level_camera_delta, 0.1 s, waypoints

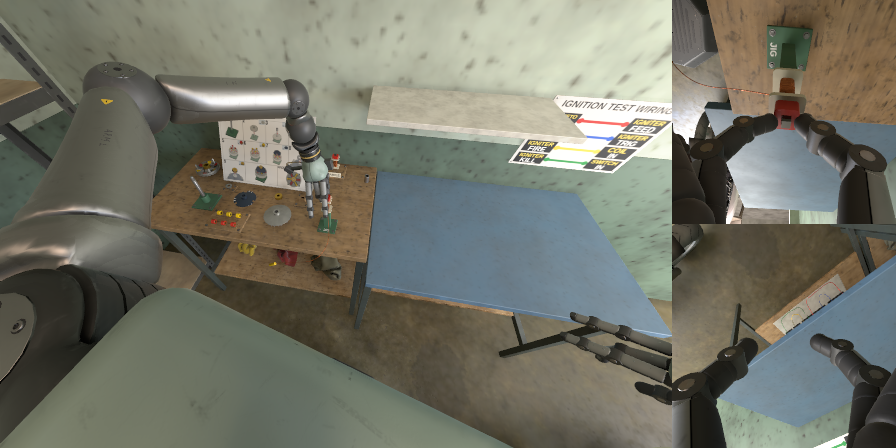R 502 463 36, 0 97 22, -71 -16 68, 46, tips 0 -32 145, 23 103 129, 0 31 147, -23 103 129. L -35 523 532, 23 97 -6, 19 1 98, 13, tips 0 18 144, 23 -97 134, 0 -13 142, -23 -95 136. Base. Head 23 52. Camera 1515, 0 79 62, 100 0 0

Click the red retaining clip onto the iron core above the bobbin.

R500500504499500500501t500499500i500500500m500500500r500500500 L500498502497500502501t500501500i500502501m500499500r500499500 B500500500 E500500
